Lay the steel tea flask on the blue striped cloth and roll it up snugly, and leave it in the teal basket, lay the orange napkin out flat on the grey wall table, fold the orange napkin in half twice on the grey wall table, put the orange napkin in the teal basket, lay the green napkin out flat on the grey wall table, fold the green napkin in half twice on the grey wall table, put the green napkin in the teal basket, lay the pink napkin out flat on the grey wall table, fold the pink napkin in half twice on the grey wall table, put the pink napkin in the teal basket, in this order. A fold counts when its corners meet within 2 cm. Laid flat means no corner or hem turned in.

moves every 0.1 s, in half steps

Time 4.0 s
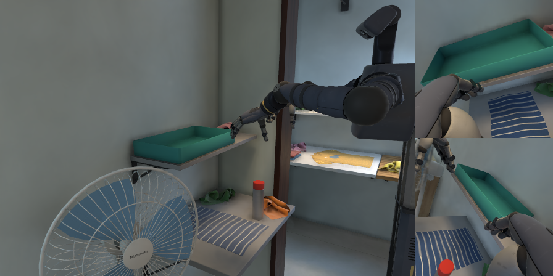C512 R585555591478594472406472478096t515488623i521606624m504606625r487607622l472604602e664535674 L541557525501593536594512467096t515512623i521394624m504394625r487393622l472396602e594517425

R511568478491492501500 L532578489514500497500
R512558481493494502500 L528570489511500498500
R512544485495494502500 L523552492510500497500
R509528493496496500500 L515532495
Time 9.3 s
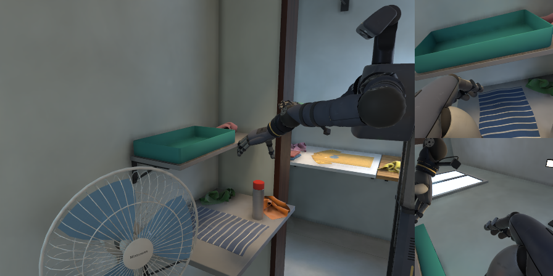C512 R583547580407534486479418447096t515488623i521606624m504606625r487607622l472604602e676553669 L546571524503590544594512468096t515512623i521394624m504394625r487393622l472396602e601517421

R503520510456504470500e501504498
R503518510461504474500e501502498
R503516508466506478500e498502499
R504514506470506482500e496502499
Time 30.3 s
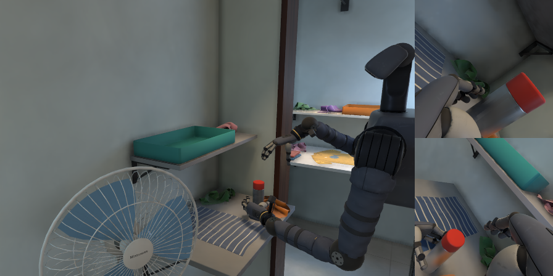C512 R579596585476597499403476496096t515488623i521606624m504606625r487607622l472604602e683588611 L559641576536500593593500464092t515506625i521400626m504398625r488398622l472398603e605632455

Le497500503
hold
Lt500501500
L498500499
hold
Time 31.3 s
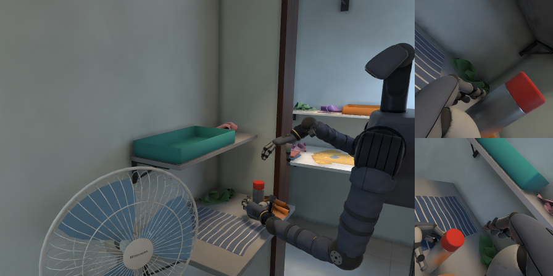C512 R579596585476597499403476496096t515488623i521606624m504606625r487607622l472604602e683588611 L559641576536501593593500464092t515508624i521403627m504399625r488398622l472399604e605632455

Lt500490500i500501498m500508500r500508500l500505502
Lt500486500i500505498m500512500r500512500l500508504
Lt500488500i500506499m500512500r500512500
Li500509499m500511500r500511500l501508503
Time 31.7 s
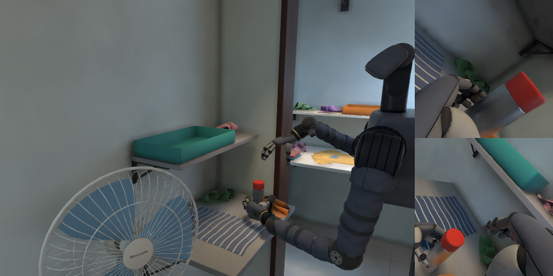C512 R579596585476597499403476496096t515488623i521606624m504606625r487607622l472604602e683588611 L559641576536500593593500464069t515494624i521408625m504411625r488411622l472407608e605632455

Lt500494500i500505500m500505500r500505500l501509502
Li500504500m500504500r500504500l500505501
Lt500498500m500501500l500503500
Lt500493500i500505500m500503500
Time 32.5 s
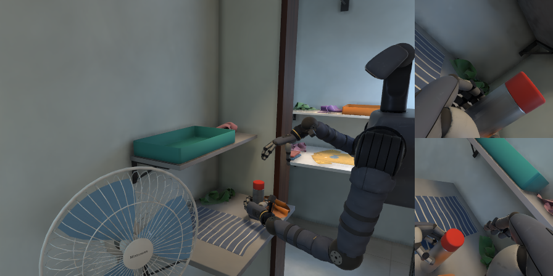C512 R579596585476597500403476496096t515488623i521606624m504606625r487607622l472604602e683588611 L559641576536500593593500464051t516484624i521419625m504419625r488418622l473417609e605632455

Lt500499500i500501500m500501500l500504500
Lt500489499i500505500m500502500r500505500l500504500
Lt500486498i500505499m500502499
Li500506499m500504499r500502500l500503500
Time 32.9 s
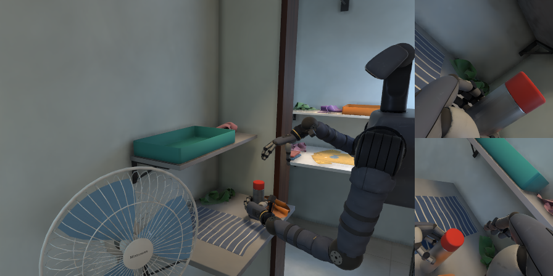C512 R579596585476597500403476496096t515488623i521606624m504606625r487607622l472604602e683588611 L559641576536501593593500464046t516482624i521421625m504421625r488421622l473421609e605632455

Lt501480496i500510499m500507499r500504499
Lt502470491i500516497m500510498r500505499l500501500
Lt502469491i500516497l500501500
Lt502468491i500518497m500510498r500505499
Lm500511498l500502500
Lt502469491i500517497m500510498
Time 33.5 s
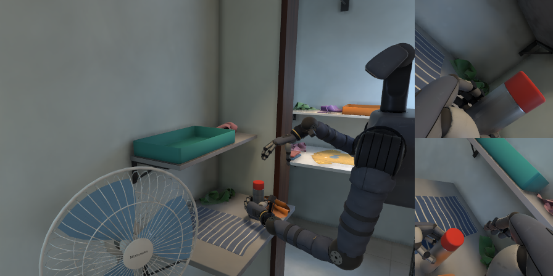C512 R579596585476597499403476496096t515488623i521606624m504606625r487607622l472604602e683588611 L559641576536501593593500464044t516481624i521422625m504422625r487421621l472422609e605632456

Lt502470491i499516497
Lt501472492i499515497m500509498
Lt501473493i500514498m500508498
Lt501474493r501504500
hold
L501500498t501475494i500513498
hold
Lt500475494
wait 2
L500494500501506498500
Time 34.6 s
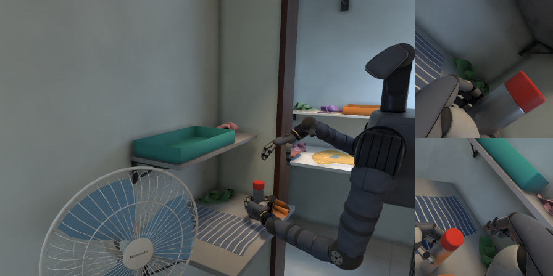C512 R579596585476597499403476496096t515488623i521606624m504606625r487607622l472604602e683588611 L559641576536500593593500464044t516481624i521422625m504422625r488421622l472422609e605632455

L498488499501512498500
L494480500500518500500
L493476497499524502500e422486480
L493476495499528502500e422482485
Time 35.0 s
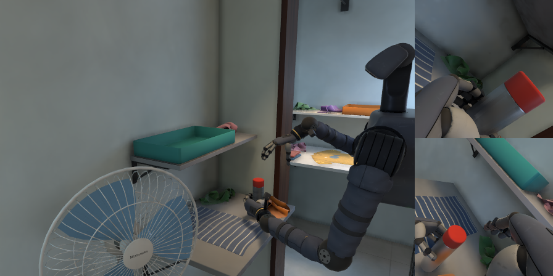C512 R579596585476597499403476496096t515488623i521606624m504606625r487607622l472604602e683588611 L559637576548500588588500452044t516481624i521422625m504422625r488421622l472423609e593630452

L491482495497528501500
L490486494493526502500
L488488491488522504500
L485490488483518506500
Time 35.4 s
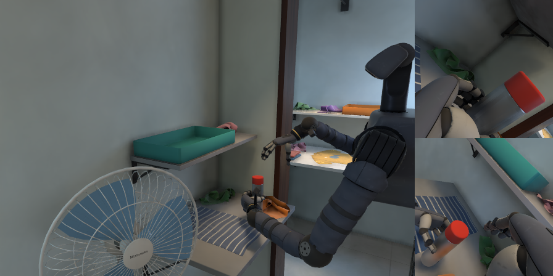C512 R579596585476597499403476496096t515488623i521606624m504606625r487607622l472604602e683588611 L557634574564506577577498436044t516481624i521422625m504422625r488421622l472423609e578625450

L480490486482518508500
L476492484481518510500
L472494483479518509500
R500500500 L470492482479518509500
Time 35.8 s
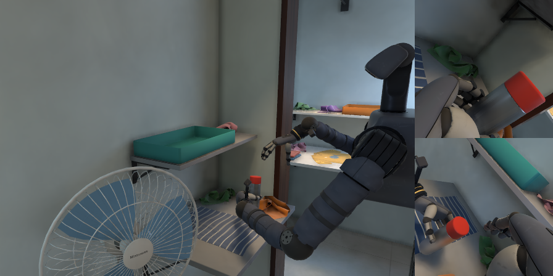C512 R579596585476597500403476496096t515488623i521606624m504606625r487607622l472604602e683588611 L552633570573521565568492427044t516481624i521422625m504422625r488421622l472423609e564617447

L470492482480518507500
L470494482480518507500
L470494484481516510500
L472494485480510512500
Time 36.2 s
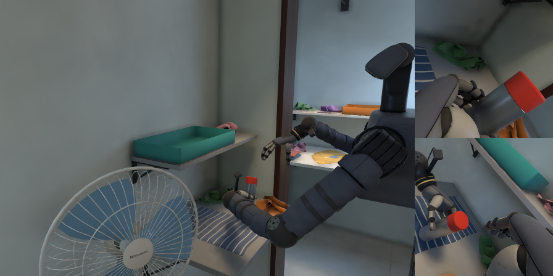C512 R579596585476597500403476496096t515488623i521606624m504606625r487607622l472604602e683588611 L546633566579534551558485420044t516481624i521422625m504422625r488421622l472423609e554608448

L473496485480504514500
L473496487481500516500
L473496487480498518500
L471498487479496520500
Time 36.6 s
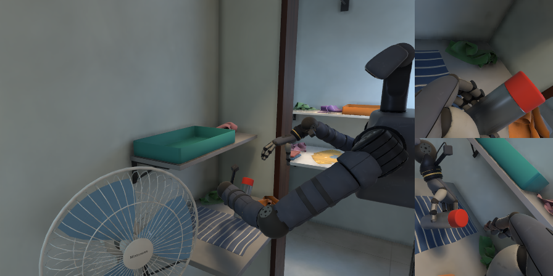C512 R579596585476597500403476496096t515488623i521606624m504606625r487607622l472604602e683588611 L540633563574551544560479423044t516481624i521422625m504422625r488421622l472423609e547600447

L472498489482494519500
L472500489482494519500t500474493i499514498m501508498r500504499l502501500e475464499
L471500491479496520500
L469500492479496520500
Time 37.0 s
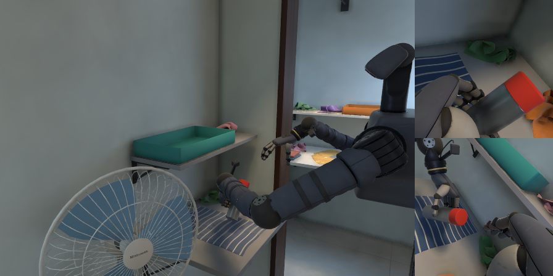C512 R579596585476597500403476496096t515488623i521606624m504606625r487607622l472604602e683588611 L533634560564567538566477429044t516481624i520422625m504422625r488422621l474423609e542592447

L469502492482496519500
L470502495482494519500t500473493l499500500
L469502497479494520500
L471504497479496520500
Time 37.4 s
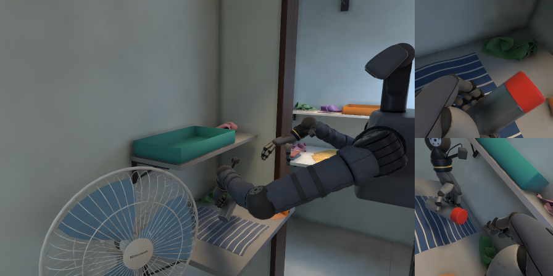C512 R579596585476597500403476496096t515488623i521606624m504606625r487607622l472604602e683588611 L525635558552581529572477435044t515481624i520422625m504422625r487421621l473422609e539587450

L472506500482496519500
L473504502484496519500
L471506502486496525500
L471508504488496525500
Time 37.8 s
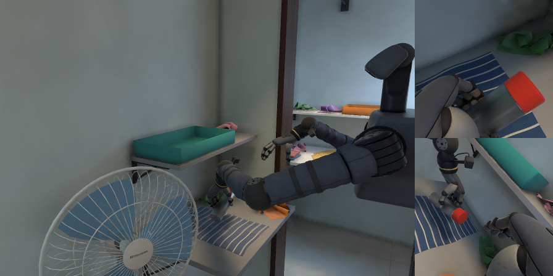C512 R579596585476597500403476496096t515488623i521606624m504606625r487607622l472604602e683588611 L518637558537591519578481440044t515481624i520422625m504422625r487421621l473422609e538583455

L469510507488496525500
L469514509488496525500
L471520508489496524500
L473524509489496524500
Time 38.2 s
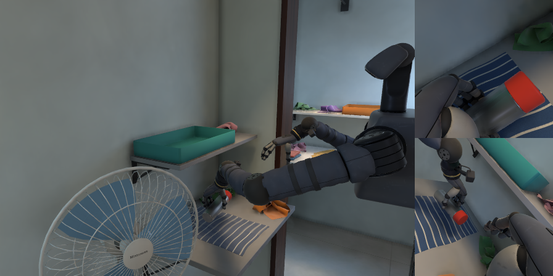C512 R579596585476597500403476496096t515488623i521606624m504606625r487607622l472604602e683588611 L510641560519597512582491444044t515481624i520422625m504422625r487421621l473422609e539582461

L475526510488496525500
L479538511489498522500e513502537
L483548511489498517500
L489546506491498512500
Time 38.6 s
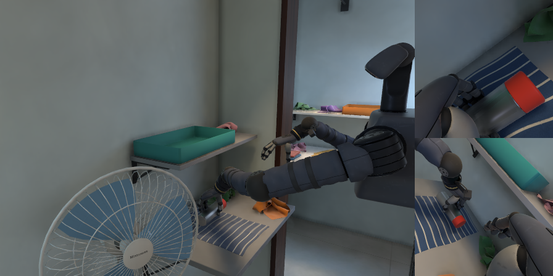C512 R579596585476597500403476496096t515488623i521606624m504606625r487607622l472604602e683588611 L505649562503600503584499446044t515481624i520422625m504422625r487421621l473422609e542583470

L496538505493500506500l499501500
L497520501
hold
L501498498
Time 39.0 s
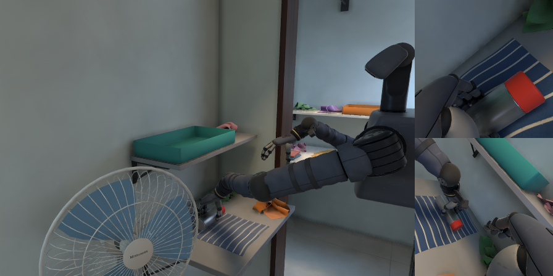C512 R579596585476597499403476496096t515488623i521606624m504606625r487607622l472604602e683588611 L504655562501600500584499446044t515481624i520422625m504422625r487421621l472422609e545585473

hold
hold
L500500500
L500504500
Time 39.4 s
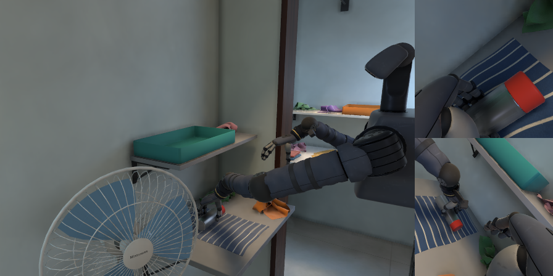C512 R579596585476597499403476496096t515488623i521606624m504606625r487607622l472604602e683588611 L504655562501600500584500446044t515481624i520422625m504422625r487421621l472422609e545585473

L500504500
L500504500
L500504500
L500504500
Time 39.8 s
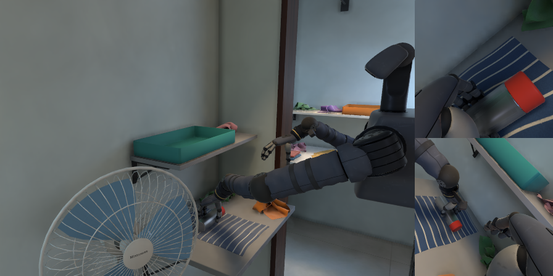C512 R579596585476597499403476496096t515488623i521606624m504606625r487607622l472604602e683588611 L504657562501600500584499446044t515481624i520422625m504422625r487421621l472422609e545586473

L502504501
L502504501
L500504500
L501506498
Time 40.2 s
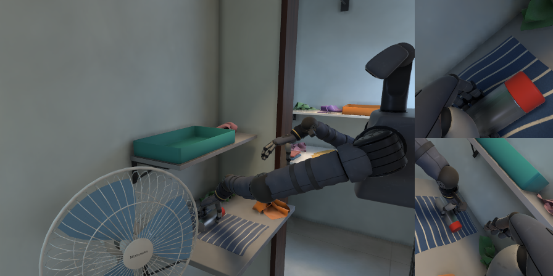C512 R579596585476597500403476496096t515488623i521606624m504606625r487607622l472604602e683588611 L504657562500600500584500446044t515481624i520422625m504422625r487422621l472422609e546586474

L501508498
hold
L500500500
hold
hold
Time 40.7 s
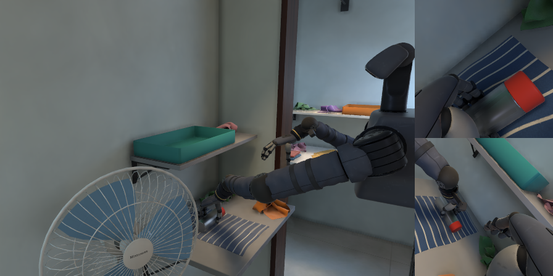C512 R579596585476597500403476496096t515488623i521606624m504606625r487607622l472604602e683588611 L504658562501600500584500446044t515481624i520422625m504422625r487422621l472422609e546586474

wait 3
Lt500477494i501512498m500506499r500503500l500502500
Lt500490499i500505500m500503500r500501500l500501500
Lt500501500i500499500m500499500r500499500l500499500
Lt500502500i499498500m500498500r500498500l500498500
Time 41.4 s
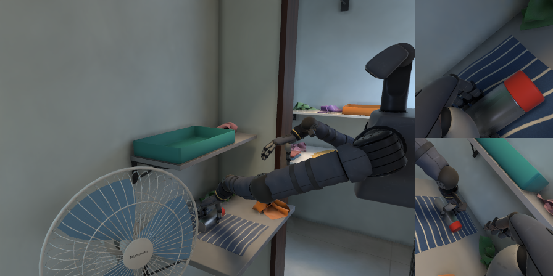C512 R579596585476597500403476496096t515488623i521606624m504606625r487607622l472604602e683588611 L504658562501600500584500446047t516483624i520421625m504421625r487421621l472422609e546586474

L500500500t500503500i500497500m500497500r500497500l500496500
Li500497500m500497500l500496500
Lt500502500r500499500l500497500
Lt500508500i500495500m500495500r500495500l501495500
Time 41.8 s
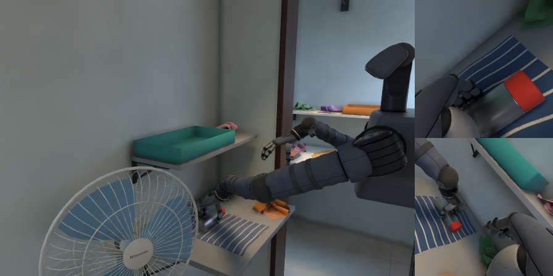C512 R579596585476597500403476496096t515488623i521606624m504606625r487607622l472604602e683588611 L504658562501600500584500446053t516486624i520418625m504418625r487419621l472418609e546586474

Li501497500m500496500
Li501498500l501498500
Li501499500r500498500l500497500
Lt500505500i500494500m500495500r500494500l499493499
Lr500495500
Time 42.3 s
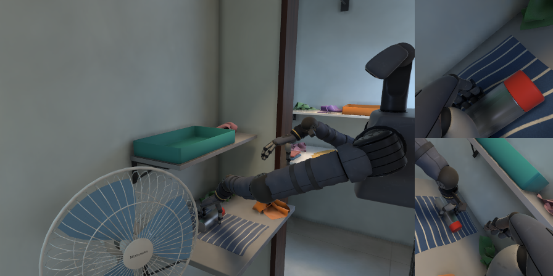C512 R579596585476597500403476496096t515488623i521606624m504606625r487607622l472604602e683588611 L504658562501600500584500446065t515493625i521413626m504413625r487412621l473410609e546586474

Li500496500l500497499
hold
hold
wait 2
R490512498501502498500t500502501i500499500m500499500r500499500l500499500 L500492500
